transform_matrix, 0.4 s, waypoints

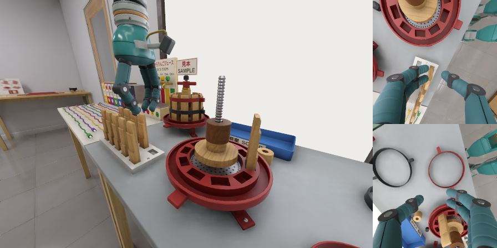R 387 -143 214, 0 0 -100, -82 57 0, 44, tips 0 -31 145, 12 30 146, -12 30 147. L 396 260 195, 0 0 -100, -100 -8 0, 24, tips 0 21 145, 12 -20 147, -12 -20 147. Base. Head 27 20. Camera 191 42 253, 84 43 -34, 45 -89 0
right matrix: -0.566 -0.824 0.002 0.387 -0.824 0.566 -0.002 -0.143 0.000 -0.003 -1.000 0.214; gripper: 0.044; thumb: 0.000 -0.031 0.145; index: 0.012 0.030 0.146; middle: -0.012 0.030 0.147
left matrix: 0.077 -0.997 0.002 0.396 -0.997 -0.077 0.003 0.260 -0.003 -0.003 -1.000 0.195; gripper: 0.024; thumb: 0.000 0.021 0.145; index: 0.012 -0.020 0.147; middle: -0.012 -0.020 0.147
base: 0.000 0.000 0.000
head: 0.470 0.346

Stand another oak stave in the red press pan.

right matrix: -0.566 -0.824 0.001 0.387 -0.824 0.566 -0.003 -0.144 0.002 -0.003 -1.000 0.214; gripper: 0.045; thumb: 0.000 -0.032 0.145; index: 0.012 0.031 0.146; middle: -0.012 0.031 0.147
left matrix: -0.247 -0.969 -0.007 0.410 -0.969 0.247 0.004 0.325 -0.002 0.008 -1.000 0.157; gripper: 0.015; thumb: 0.000 0.017 0.146; index: 0.012 -0.015 0.147; middle: -0.012 -0.015 0.147
